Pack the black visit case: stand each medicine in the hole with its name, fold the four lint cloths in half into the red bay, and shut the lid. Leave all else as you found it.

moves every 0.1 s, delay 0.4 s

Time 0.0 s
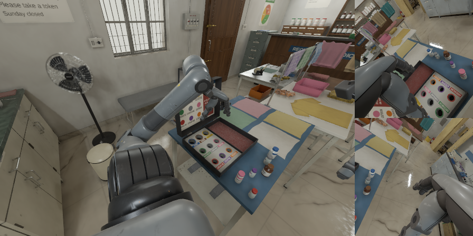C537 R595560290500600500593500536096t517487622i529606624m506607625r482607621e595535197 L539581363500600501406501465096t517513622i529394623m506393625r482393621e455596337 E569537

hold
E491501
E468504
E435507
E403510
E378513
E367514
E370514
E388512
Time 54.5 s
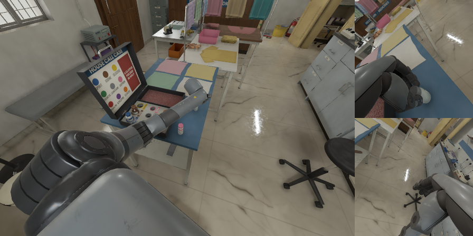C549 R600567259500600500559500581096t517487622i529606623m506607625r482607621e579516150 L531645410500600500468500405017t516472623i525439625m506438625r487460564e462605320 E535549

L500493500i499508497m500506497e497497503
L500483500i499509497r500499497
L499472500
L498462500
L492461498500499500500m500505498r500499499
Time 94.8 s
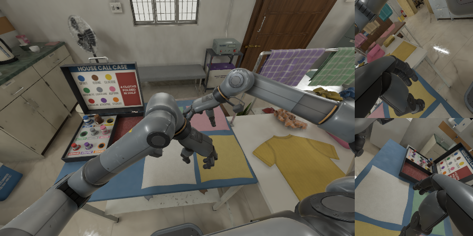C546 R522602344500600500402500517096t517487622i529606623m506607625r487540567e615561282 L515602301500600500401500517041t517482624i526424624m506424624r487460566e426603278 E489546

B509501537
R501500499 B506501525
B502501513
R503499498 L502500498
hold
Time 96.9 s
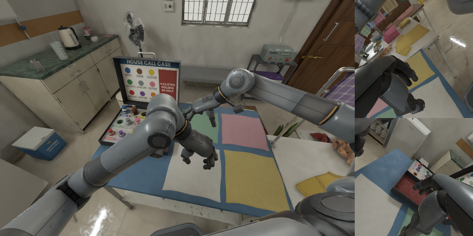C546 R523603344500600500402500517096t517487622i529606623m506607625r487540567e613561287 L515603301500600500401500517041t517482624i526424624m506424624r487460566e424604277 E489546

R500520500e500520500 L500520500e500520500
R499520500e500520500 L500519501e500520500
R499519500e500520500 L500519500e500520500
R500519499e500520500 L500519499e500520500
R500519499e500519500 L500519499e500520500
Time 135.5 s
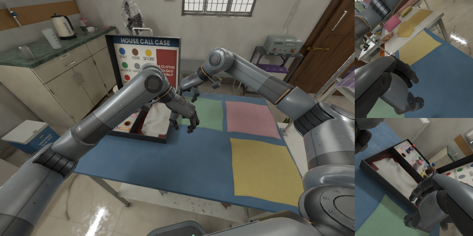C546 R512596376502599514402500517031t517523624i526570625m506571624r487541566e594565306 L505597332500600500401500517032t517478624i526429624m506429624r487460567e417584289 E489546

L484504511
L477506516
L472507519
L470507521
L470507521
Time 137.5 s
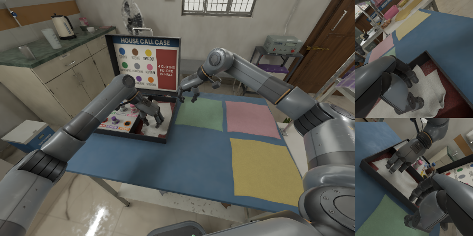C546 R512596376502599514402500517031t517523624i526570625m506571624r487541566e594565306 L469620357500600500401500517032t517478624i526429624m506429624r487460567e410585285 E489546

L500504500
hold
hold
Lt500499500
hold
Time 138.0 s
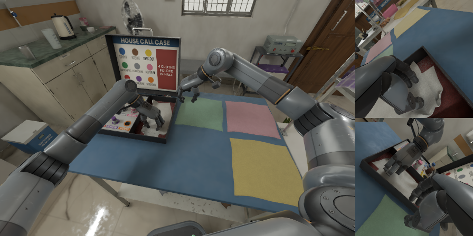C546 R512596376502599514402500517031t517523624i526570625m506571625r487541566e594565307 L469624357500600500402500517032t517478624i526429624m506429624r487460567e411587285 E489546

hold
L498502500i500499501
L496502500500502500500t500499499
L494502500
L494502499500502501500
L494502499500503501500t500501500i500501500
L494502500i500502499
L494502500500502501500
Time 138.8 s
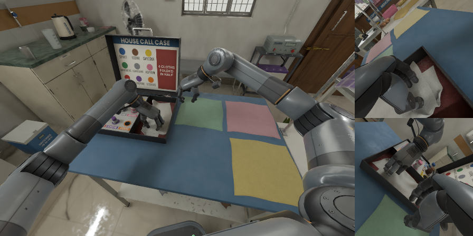C546 R512596376502599514402500517031t517523624i526570625m506571625r487541566e594565307 L468624358500600500402500519032t517477624i526428625m506429624r487460567e411586285 E489546

L495502500500502501500
L497502500i500501500
L498502500500501500500
Lt500498500m500501500
Lt501494499i500502499m500503499r500500497
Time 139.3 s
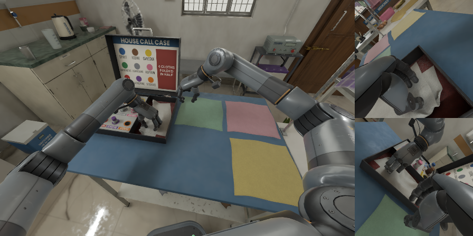C546 R512596376502599514402500517031t517523624i526570625m506571625r487541566e594565307 L465624357500600500403500522031t517477623i526429624m506429624r487460567e410586285 E489546

hold
L501502501t500497500i500502500r500500497
L502501502500499501500r500500497
L503501503t500501501i500500501m500500501
L503501503500499500500r500499498
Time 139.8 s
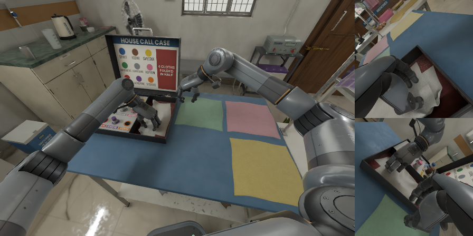C546 R512596376502599514402500517031t517523624i526570625m506571625r487541566e594565307 L465624357500600500403500524029t517475623i526430624m506430624r487460566e410586285 E489546

L503501503r500499500
L503501503i500500501m500501500r500500501
L502498502r500500502
L501493501e497494502
L500485500r500500502
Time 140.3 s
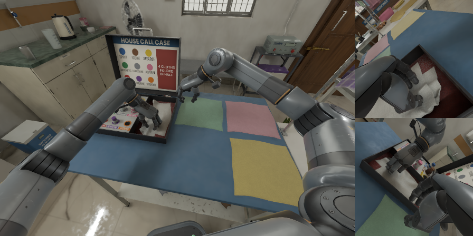C546 R512596376502599514402500517031t517523624i526570625m506571625r487541566e594565307 L466625358500600500403500523024t517473623i525432624m506432624r487459562e411585286 E489546

L499479500t499503500i500498499m500497500r500501504
L500477500t499504500i500497499m500496500
L500477500i500497500
L500485500t500502500
hold
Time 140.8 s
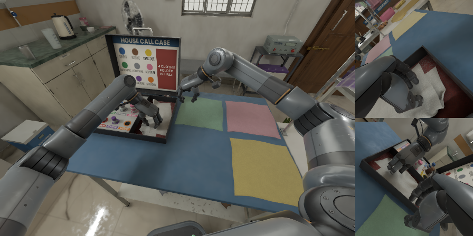C546 R512596375502599513402500517031t517523624i526570625m506571624r487541566e594565306 L467621359500600500403500522024t517473623i525432625m506433624r487459563e411583287 E489546

hold
hold
Lt515495501i501490501m500495502r500500501
Lt540475493i503467497m500475504r500500515
Lt551455477i505447486m500450499r499474546
Lt536441461i506444474m500438486r494423545
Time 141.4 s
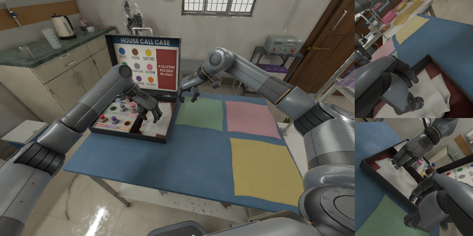C546 R512596376502599514402500517031t517523624i526570625m506571625r487541566e594565306 L467612359500600500403500522032t517477623i526429625m506429624r487460567e410580288 E489546

Lt501441457i504465478m500449478r492404516
Lt484460471i502482485m500469478r493426487
Lt490485490i501495496m500490492
Lt495498501i500502503m500507506r499491492
Lt497508510i498513512m500551522r502519512
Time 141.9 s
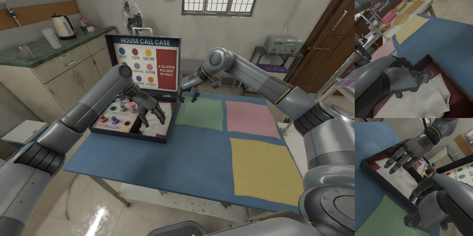C546 R512596376502599514402500517031t517523624i526570625m506571624r487541566e594565307 L467612359500600500403500522042t572436603i531377613m506380625r486434615e410580288 E489546

Lt489514515i498519515m500595499r507575513
Lt480519515i498520514m500592457r508599476
Lt480516509i498514508m500555443r505574443
Lt486508502i499510505
Lt495505501i499507503m500502487
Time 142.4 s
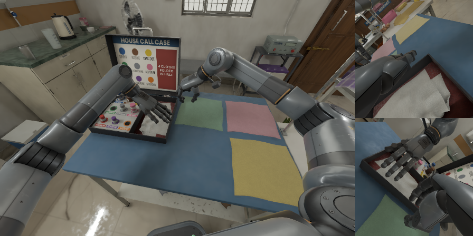C546 R512596376502599514402500517031t517523624i526570625m506571625r487541566e594565307 L467612359500600500403500522019t560401579i532365604m506368618r479365605e410580288 E489546

Lt497502500m500500493r500499493
L500501500500499500500m500499495
L500509499500497500500t499501501m500499496
L500518497500495500500
L500522498500496500500t500501501
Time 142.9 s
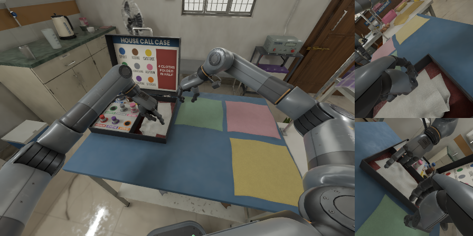C546 R512596376502599514402500517031t517523624i526570625m506571625r487541566e594565307 L467612359500600500403500522000t537420593i530387619m506461570r487463562e410580288 E489546

L500522499
L500519500
L500515500
L500510500
L500506500
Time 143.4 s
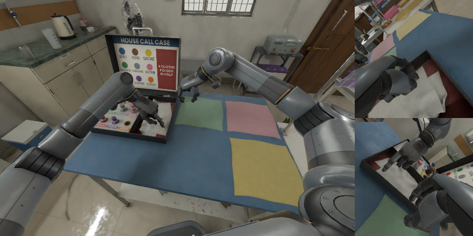C546 R512596376502599514402500517031t517523624i526570625m506571624r487541566e594565307 L467619359500600500401500517000t536422594i530390620m506460565r487462559e410583286 E489546

L500504500
L501504500500500500500
hold
Li500502501
hold
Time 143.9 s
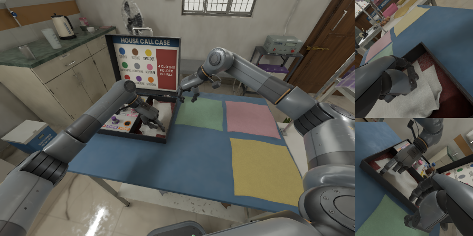C546 R512596376502599514402500517031t517523624i526570625m506571624r487541566e594565307 L467626359500600500401500517000t535423594i530389620m506460564r487462559e411586285 E489546

hold
L497503498500501501500i500503501
L495503497500502501500
L493502496500503501500i500504502
L493502496500503501500
L493502497500503502500
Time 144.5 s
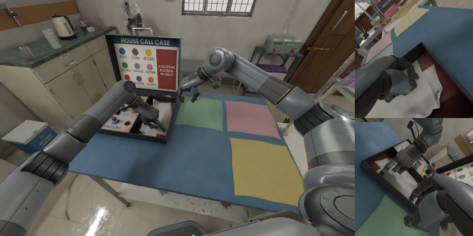C546 R512596376502599514402500517031t517523624i526570625m506571625r487541566e594565307 L467626359501600500401501517000t535423594i530389620m506460564r487462559e411586285 E489546

L493502497500503502500i499505502
L493503496500503501500i499506502
L493503496500503501500
L493503497500503502500
L494503497500503502500i499506502
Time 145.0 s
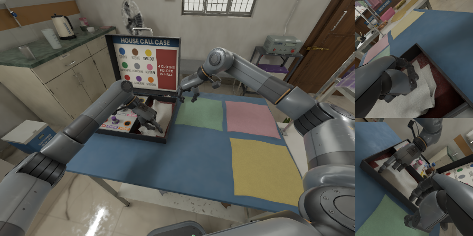C546 R512596376502599514402500517031t517523624i526570625m506571624r487541566e594565307 L464626357501600500402501522000t535423594i530388620m506460564r487462559e409586284 E489546

L496503498
L497503499
hold
hold
L496503500
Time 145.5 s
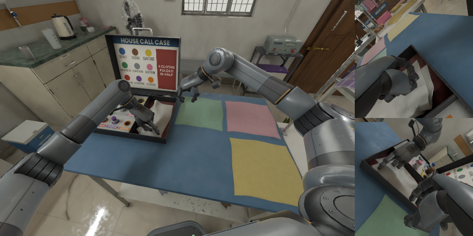C546 R512596376502599514402500517031t517523624i526570625m506571624r487541566e594565307 L461626356501600500404501527000t535423594i530389620m506460564r487462559e408586284 E489546

L494502501
L492502501
L492503501
L492503501
L492503501
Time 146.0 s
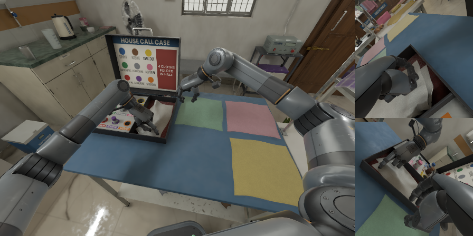C546 R512596376502599514402500517031t517523624i526570625m506571624r487541566e594565307 L460626356501600500404501527000t535423594i530390620m506460564r487462559e408586284 E489546

L492503501
L492503501
L492503501
L492503501
hold
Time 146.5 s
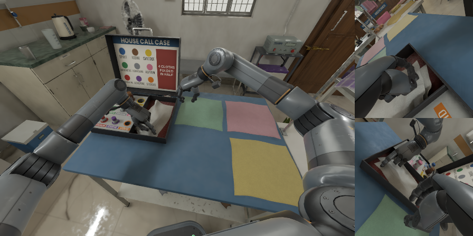C546 R512596376502599514402500517031t517523624i526570625m506571624r487541566e594565307 L457626356501600500404501527000t535423594i530390621m506460564r487462559e407585283 E489546

hold
hold
L497501500501500504500
L495499500501500506500
L495499500501500507500
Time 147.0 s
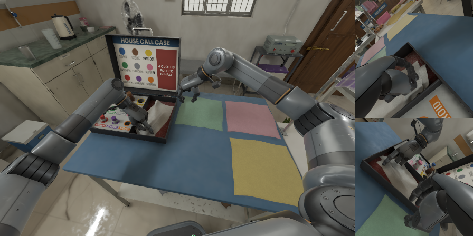C546 R512596376502599514402500517031t517523624i526570625m506571625r487541566e594565307 L454626357501600500404501527000t535423594i530390621m506460564r487462559e406585283 E489546

L495499500501500507500
L495499499502500507500
L495499499502500507500
L495500500501500507500
L495500500501500507500
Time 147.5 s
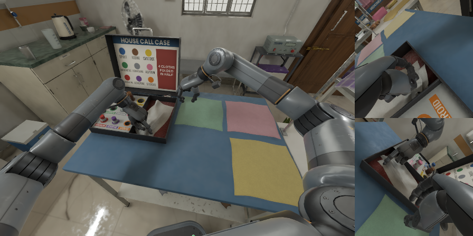C546 R512596376502599514402500517031t517523624i526570625m506571625r487541566e594565307 L452625357494600501404494527000t535423594i529391621m506460564r487462559e406584283 E489546

hold
Li500503501
hold
hold
L503503500500499501500
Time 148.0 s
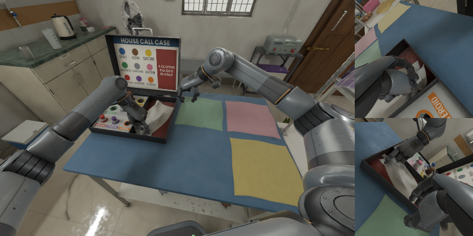C546 R512596376502599514402500517031t517523624i526570625m506571624r487541566e594565307 L450623357484599503405484527000t535423594i529391621m506460564r487462559e405582284 E489546

L507503500500499500500i500503501
L508504500500498499500
L509504501500497499500i500499500
L509504501500498499500
L509504500500498499500i500498500
L509504500500497498500
L509504500501497498500i500499500
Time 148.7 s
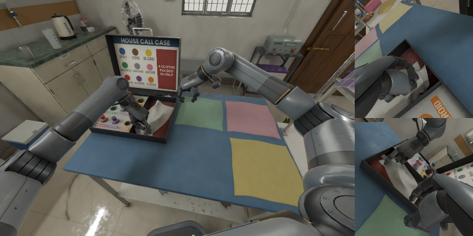C546 R512596376502599514402500517031t517523624i526570625m506571624r487541566e594565307 L453624357486599502404486525000t535423594i529393622m506460564r487462559e405583284 E489546

L510504500501498499500i500499499
L510504501500498499500
L510504501500498499500
L508503500500498499500
L505499500500498500500
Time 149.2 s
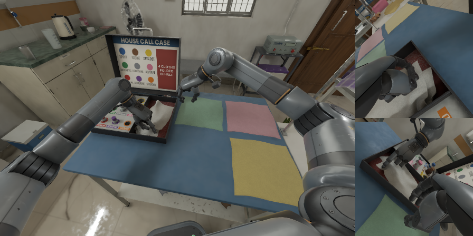C546 R512596376502599514402500517031t517523624i526570625m506571625r487541566e594565307 L458624357491600502403491521000t535423594i529391621m506460564r487462559e407584284 E489546

L502493500
L501483500
L500474500e495488503
L500469500
L500469499
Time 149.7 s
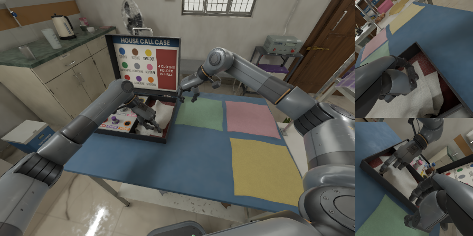C546 R512596376502599514402500517031t517523624i526570625m506571624r487541566e594565307 L462625357494600501402493517000t535423594i530390620m506460564r487462559e408586284 E489546

L500481500
hold
L500500500
hold
hold
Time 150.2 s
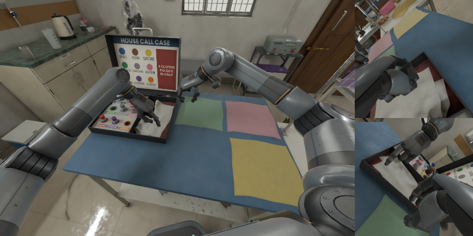C546 R512596376502599514402500517031t517523624i526570625m506571624r487541566e594565307 L463611357493600501402493517000t535423594i530390620m506460564r487462559e406580286 E489546

Lt499506508i500501501m500501505
Lt497528523i500502502m500500522r500500501
Lt490564531i499506504m500473552r500499504
Lt487572521i500504502m500440553r500499505
Lt486556506i500502501r500499504
Lt490531497m500464509r500498504
Lt494518496m500482499
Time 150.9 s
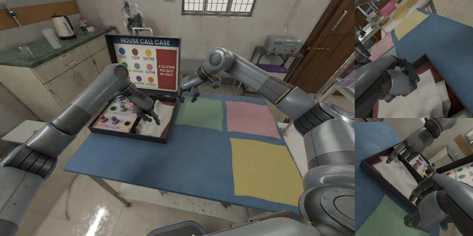C546 R512596376502599514402500517031t517523624i526570625m506571624r487541566e594565306 L463610357493600501402493517000t535431604i529390621m506462572r487462559e406580286 E489546

Lm500489499
hold
hold
hold
hold
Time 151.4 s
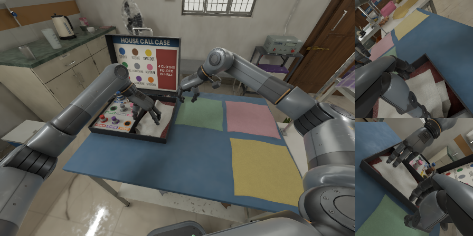C546 R512596376502599514402500517031t517523624i526570625m506571625r487541566e594565307 L463610357493600501402493517094t518507624i529394623m506400625r487460566e406580286 E489546

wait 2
R498498499500499502500
R494495499501498504500e500500500
R489492498502497506500e501497500
R485488497503496509500e502497499
R482484497503495512500e502498499
R481480498503495515500e502498499
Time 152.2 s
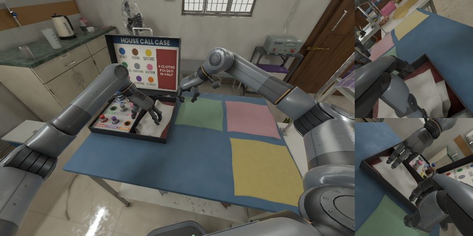C546 R512596375501599514401499517031t517523624i526570625m506571625r487541566e594565306 L463610357493600501402493517096t517513622i529394623m506393624r487460567e406580286 E489546

R479476499504496517500e503498498
R479472500504498519500e503495499 L500499500
R480468503504499520500e504497497
R483466507505502521500e503498498
R487465512504505522500e504497497
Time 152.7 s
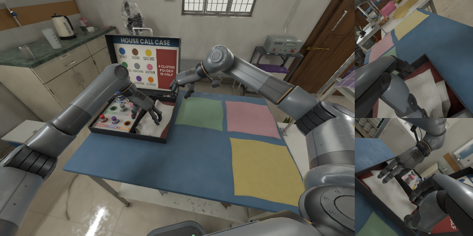C546 R503588375481596518403479509031t517523624i526570625m506571624r487541566e595564306 L463610357493600501402493517096t517513622i529394623m506393624r487460567e406580286 E489546

R493466517503508521500e505494497
R498469522502512520500e505495497
R500473524501516518500e504495498
R497477521500518514500e503494498
R492484512499518510500e503491498
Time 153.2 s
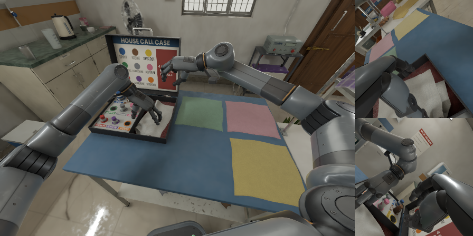C546 R492570378448581527417444507031t517523624i526570625m506571625r487541566e597562305 L463610357493600501402493517096t517513622i529394623m506393624r487460567e406580286 E489546

R491494504497519505500
R495505500494520500500e503490498 Le500500500
R506512499491519497500e506489495
R520519499487518494500e510483491
R530522498485517492500e512479488
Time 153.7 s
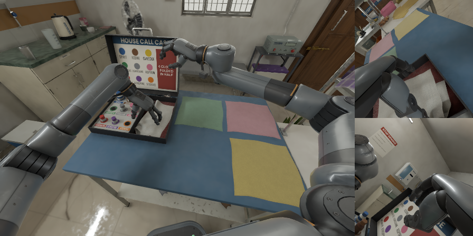C546 R490556390437563545442423526031t517523624i526570625m506571625r487541566e599557304 L462610357493600501402493517096t517513622i529394623m506393624r487460567e406580286 E489546

R534525494484514490500e512477486
R534528489483512489500e511481486
R533530484482511488500
R531530479482509488500
R529529476483507488500
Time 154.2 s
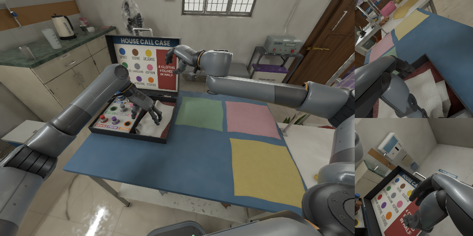C546 R497564390459577549452436560031t517523624i526570625m506571625r487541566e603549300 L463610357493600501402493517096t517513622i529394623m506393624r487460567e406580286 E489546

R526527474484505489500
R523523474485504491500
R520520475486503492500
R516515478488501493500
R512511482491501495500
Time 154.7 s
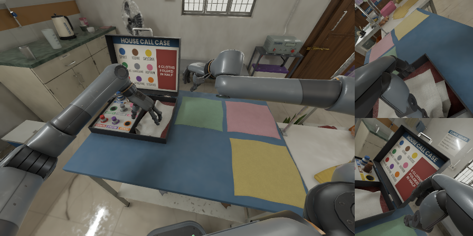C546 R516581379485595526455470584031t517523624i526570625m506571625r487541566e608540293 L462610357493600501402493517096t517513622i529394623m506393624r487460567e406580286 E489546

R507508487494501496500
R504504493496500498500
R501501498498500499500
R500500500
hold
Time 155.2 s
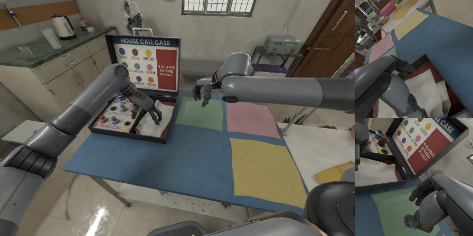C546 R527592365498600502457497590031t517523624i526570625m506571625r487541566e611536287 L463610357493600501402493517096t517513622i529394623m506393624r487460567e406580286 E489546

hold
R495500503500501501500t500502500i500498500m500499500 L501500499500497500500t500495501i499510501m500506500
R490501507500503502500t500506499i500497499m500497499r500500498 L502500499500494499500t500490501i498516501m500512500
R485502511500504502500t500501500i500499500m500499500r500500501 L503500499500491499500t500486501i499514501m500512500
R483503513500505502500t500499500i500501500r500500501e489504517 L504500498500489499500t500486500i499512500m500512500
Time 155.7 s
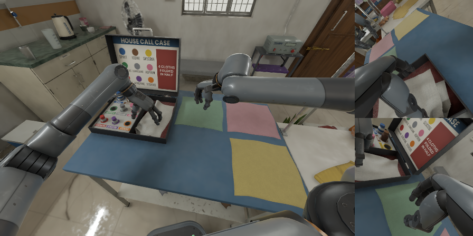C546 R528593363501600499458501591031t517523624i526570625m506571624r487541566e611536287 L463610357493600501402493517096t517513622i529394623m506393624r487460567e406580286 E489546

R481503513500505502500 L504500497501489499500t500486500i499513500m500512500
R481503513501505503500 L505500497501489499500t500486500i499512500m500512500
R482503513501505503500 L505500498500489500500t500486500i499512500m500512500
R482503513500506502500 L505501498500489500500t500488500i499511500m500512500
R481503514500506502500 L504501498500488499500t500490500i500505500m500512500
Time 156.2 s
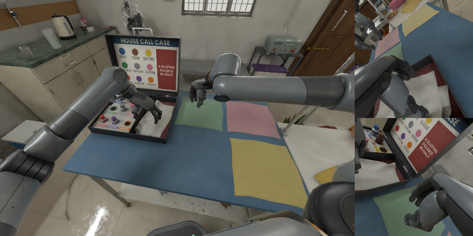C546 R521594368497600499464500593028t517525623i526569625m506569624r487541567e607538293 L464610356494600500400494502069t517496623i527413625m506408624r487460567e405581284 E489546

R481503513500505503500 L504500498500488499500t500502500m500501500
R481503513501505503500 L504500497500489499500t500498500i500504500m500501500r500500499
R482503513501505503500 L505500497501489499500t499500500i500502500m500502500r500500501
R482503513500505503500 L505500498501489499500t500496500m500505500r500500501
R482503513500505502500 L504500498500489499500t500497500i500501500m500502500r500500501
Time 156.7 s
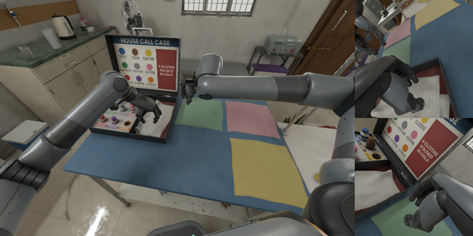C546 R510596376492600499474499596029t517524623i526570625m506569624r487541567e599542303 L467610355495600500402495479034t517478623i526429625m506427625r487460567e402585280 E489546

R481503513501505502500 L504501498500488500500t501491499i500504499m500503499r500500497
R481503513501506503500 L504501498500488500500t500499500i500501500m500501500r500500499
R482505512500506503500e483503510 L504500498500489499500i500498500
R483508511500506503500 L503501498500489499500
R485512510500505503500 L503501498501489499500r500500501
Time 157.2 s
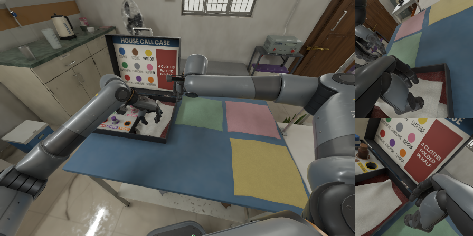C546 R500597383488599500483498599029t517524623i526570625m506569624r487541567e590547311 L469610354497600499409497459030t517477623i525431625m506429624r487460567e400588276 E489546

R488517507500504502500 L503501498501489499500
R492520505500503502500 L503501498500489500500
R494522502500503502500 L503502498500489500500
R496523501500503502500 L505507498500492500500
R497521501 L506512497
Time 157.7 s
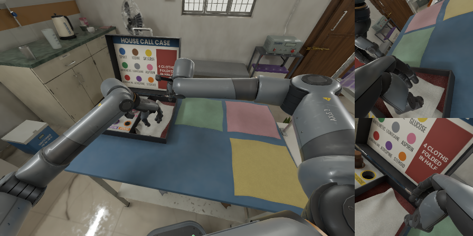C546 R491603390483598501494498600029t517524623i526570625m506569624r487541567e580550317 L471611353499600500420499440029t517476623i526430625m506430624r487460566e400591273 E489546

R497517500500502501500 L504512498500499500500
R498511500 L501509499
R500506500 L500505499
L500502500
hold
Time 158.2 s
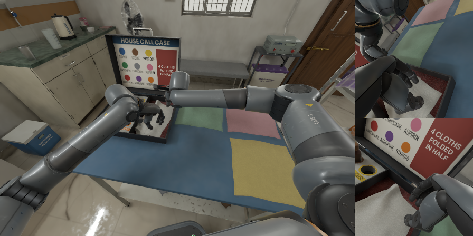C546 R487614391480598502499498600029t517524623i526570625m506569624r487541567e576557318 L473614352499600499429498429029t517476623i526430625m506430624r487460567e400594271 E489546

hold
R504504500 L501505501
R507510500 L501510502
R506513500e504502498 L501512502
R503512501 L501512501
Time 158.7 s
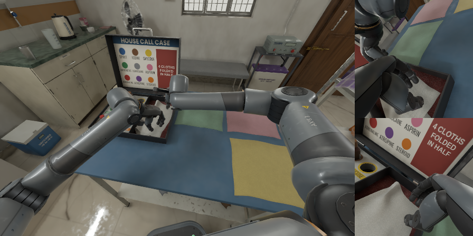C546 R487617391480598502500498600029t517524623i526570625m506569624r487541567e575559318 L473617352499600499430498429029t517476623i526430625m506430624r487460567e401595271 E489546

R500510501 L500511500
R500510499 L500510499
R500509499 L500508500
R500507500 L500506500
hold
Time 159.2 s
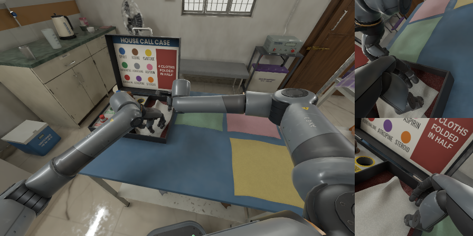C546 R489622392480598502500498600029t517524623i526570625m506569624r487541567e576560317 L474622352499600499430498429029t517476623i526430625m506430624r487460567e401596270 E489546

hold
R500505500t500504500i500496500m500495500 Lt500495500i500504500m500505500
R500503499500500501500
Rt500504500i500495500m500495500 Li500504500m500505500
R500502500t500504500i500495500m500495500 Lt500496500i500504500m500505500
Ri500495500m500495500 L499503500500500500500t500496500i500504500m500505500
